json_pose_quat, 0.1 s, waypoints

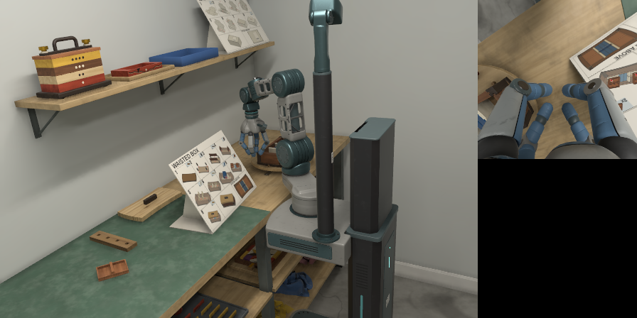R 439 -259 151, 0 0 -100, 96 29 0, 31, tips 0 -25 158, 24 0 157, 0 25 157, -25 0 158. Base. Camera -526 1327 817, 52 -78 -35, -85 -52 -9
{"arm": {"position": [0.439, -0.259, 0.151], "rotation": [0.000, -0.595, -0.804, 0.000], "gripper": 0.031, "thumb": [0.000, -0.025, 0.158], "index": [0.024, 0.000, 0.157], "middle": [0.000, 0.025, 0.157], "ring": [-0.025, 0.000, 0.158]}, "base": [0.000, 0.000, 0.000]}

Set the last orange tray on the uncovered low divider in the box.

{"arm": {"position": [0.439, -0.259, 0.152], "rotation": [0.000, -0.593, -0.805, 0.000], "index": [0.025, 0.000, 0.157]}}
